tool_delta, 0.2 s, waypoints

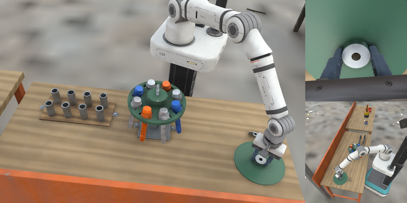R 486 973 628, 0 100 0, -83 0 55, 44. Base. Camera 992, 3 72 69, 100 -4 0

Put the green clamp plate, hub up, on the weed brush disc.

R500500487500500500487 B500500500
